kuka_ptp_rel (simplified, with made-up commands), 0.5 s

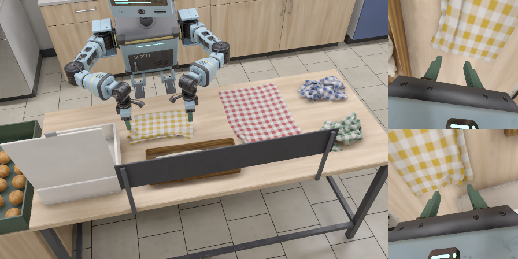R joints 122 30 -88 81 91 -92 -34, 593 -173 96, 1 1 -100, 100 -10 1, 60. L joints 124 22 -91 72 93 -92 -46, 611 137 99, 0 0 -100, -100 9 0, 50. Torso joints 365. Base. Camera 1962 -65 1386, -69 11 -71, 19 98 -3

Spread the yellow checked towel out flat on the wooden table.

R: PTP_REL {A1 -1.02, A2 -5.33, A3 -5.94, A4 -5.56, A5 -6.86, A6 -3.65, A7 -2.86}
R: GRIP(34.2)
SET_base({forward 0.1, left 0.3, turn_left 0.01})
